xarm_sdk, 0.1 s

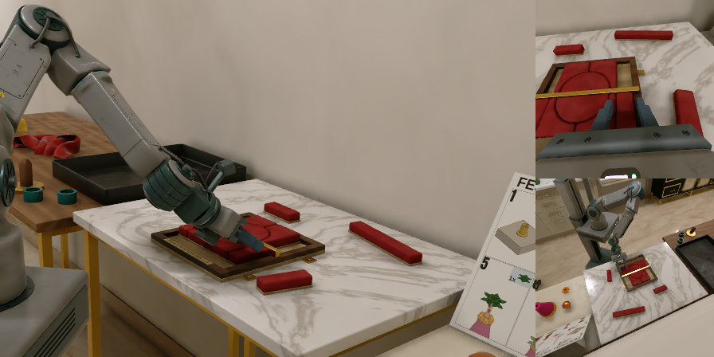R 447 -342 51, 55 -56 -62, -71 -70 0, 42. Base. Camera -771 -482 515, 96 8 -27, 10 -99 4
arm.set_servo_cartesian([446.6, -342.0, 51.1, 179.7, -51.8, -44.9])
arm.set_gripper_position(325)
base.move(0.0, 0.0, 0.0)

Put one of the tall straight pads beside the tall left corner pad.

arm.set_servo_cartesian([434.5, -349.4, 68.1, 180.0, -51.4, -47.2])
arm.set_gripper_position(348)
